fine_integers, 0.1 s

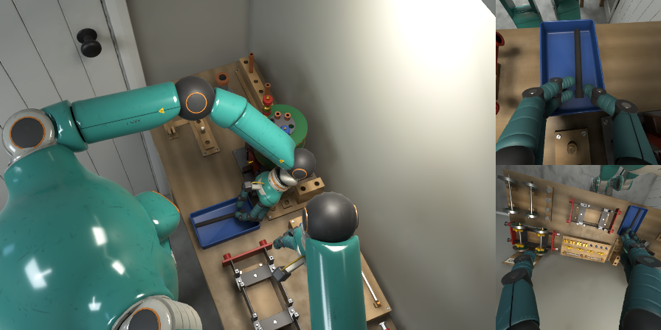R 294 -302 405, 1 -1 -100, 0 100 -1, 126, tips 0 -75 146, 12 74 147, -12 74 147. L 373 -8 36, -54 24 -81, 39 92 0, 12, tips 0 16 145, 12 -13 147, -12 -14 146. Base. Camera 30 -445 1277, 31 38 -87, 80 -61 2
29449,-30246,40489,-12,31345,-83,12610,0,-7489,14558,1151,7366,14673,-1152,7366,14673,37348,-779,3603,-5048,-24673,-1716,1228,0,1585,14516,1151,-1257,14662,-1152,-1448,14633,0,0,0

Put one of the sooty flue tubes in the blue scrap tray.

29454,-30245,40476,-13,31348,-83,12610,0,-7487,14559,1151,7361,14675,-1152,7361,14675,37370,-766,3591,-5040,-24689,-1711,2471,0,2185,14516,1151,-1952,14719,-1151,-1962,14548,-1,-1,0
